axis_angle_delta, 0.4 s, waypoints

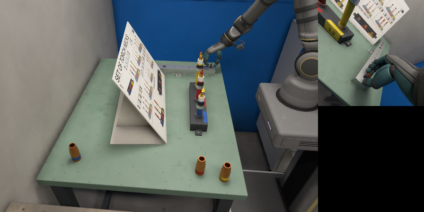R 351 -259 50, 0 0 -100, 100 1 0, 18, tips 13 24 105, 20 54 105, 5 55 105. Base. Camera 506 747 627, 7 -76 -64, -100 -9 0

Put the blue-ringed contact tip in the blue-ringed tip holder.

position: 0.0 0.1 0.0; gripper: 0.8; thumb: 0.0 0.5 0.0; index: 0.0 -0.5 0.0; middle: 0.0 -0.5 0.0
base: 0.0 0.0 0.0
